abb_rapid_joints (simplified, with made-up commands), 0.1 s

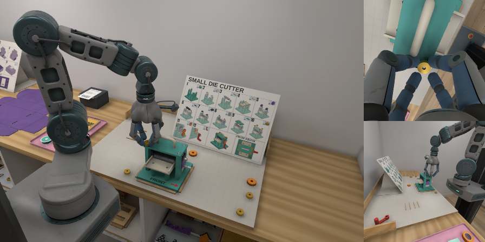R joints -38 83 -13 134 0 59 157, 361 -73 176, 0 -1 -100, -92 39 -1, 28, tips 0 -24 158, 23 0 158, 0 22 158, -21 0 157. Torso joints 578. Base. Camera -269 -471 711, 78 33 -52, 42 -91 5
MoveAbsJ [-37.6,83.3,-12.7,133.6,0.2,58.7,157.1], v10, fine, tool0;
g_MoveTo 27.8;
Set_thumb [0.0,-24.3,158.2];
Set_index [22.6,0.0,158.2];
Set_middle [0.0,22.5,158.2];
Set_ring [-20.6,0.0,157.1];
Set_torso [578.4];
Set_base [0.0,0.0,0.0];

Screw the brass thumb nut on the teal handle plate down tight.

MoveAbsJ [-37.0,82.7,-13.3,133.7,0.0,59.2,143.7], v30, fine, tool0;
g_MoveTo 36.7;
Set_thumb [0.0,-26.3,157.2];
Set_index [26.6,0.0,157.2];
Set_middle [0.0,26.5,157.2];
Set_ring [-28.6,0.0,157.1];
Set_base [0.1,0.0,0.0];
